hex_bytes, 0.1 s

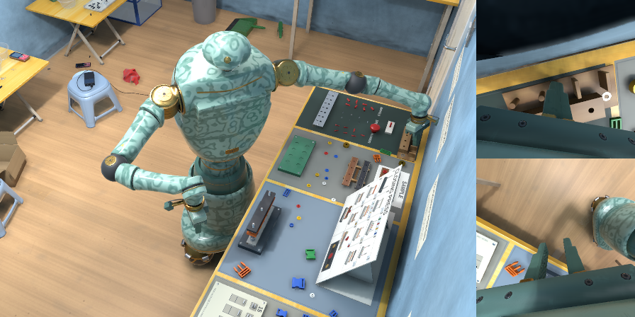R -136 1361 952, 0 100 0, -38 0 92, 27. L 795 1460 1470, 14 98 -16, -77 0 -64, 0. Base. Camera 1479, 1 73 68, 100 -1 0

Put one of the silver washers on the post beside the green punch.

800800800800800800C117F580D7FF81E7DB786FFF800800800
